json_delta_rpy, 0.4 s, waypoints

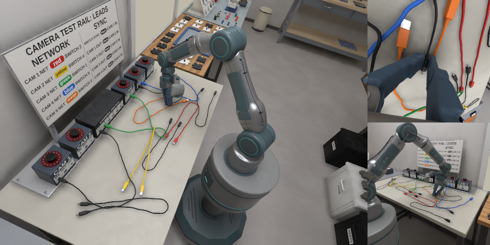R 382 -344 13, -16 31 -94, -44 83 35, 11. Base. Camera 483 512 842, -16 -65 -74, -98 5 17

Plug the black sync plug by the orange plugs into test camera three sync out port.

{"arm": {"position": {"x": 0.0, "y": 0.0, "z": 25.0}, "rotation": {"roll": -0.4, "pitch": 0.2, "yaw": 0.1}, "grip": 0.00}, "base": {"forward": 0.2, "left": 0.2, "turn_left": 0.0}}
